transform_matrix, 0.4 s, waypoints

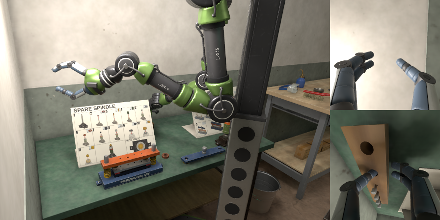R 484 -320 821, 28 4 -96, -71 68 -18, 30, tips 0 -25 146, 12 22 147, -12 22 146. L 512 355 1285, 96 29 4, 4 1 -100, 50, tips 0 35 145, 12 -33 146, -12 -33 147. Base. Camera -31 983 1489, 25 -90 -37, -96 -28 4
right matrix: -0.649 -0.709 0.277 0.484 -0.730 0.683 0.037 -0.320 -0.215 -0.178 -0.960 0.821; gripper: 0.030; thumb: 0.000 -0.025 0.146; index: 0.012 0.022 0.147; middle: -0.012 0.022 0.146
left matrix: 0.293 0.042 0.955 0.512 -0.956 0.014 0.293 0.355 -0.001 -0.999 0.044 1.285; gripper: 0.050; thumb: 0.000 0.035 0.145; index: 0.012 -0.033 0.146; middle: -0.012 -0.033 0.147
base: 0.000 0.000 0.000

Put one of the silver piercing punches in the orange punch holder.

right matrix: -0.650 -0.708 0.276 0.484 -0.729 0.683 0.037 -0.322 -0.215 -0.177 -0.960 0.864; gripper: 0.008; thumb: 0.000 -0.011 0.141; index: 0.012 0.011 0.144; middle: -0.012 0.011 0.144
left matrix: 0.293 0.042 0.955 0.512 -0.956 0.014 0.293 0.354 -0.001 -0.999 0.045 1.285; middle: -0.012 -0.033 0.146
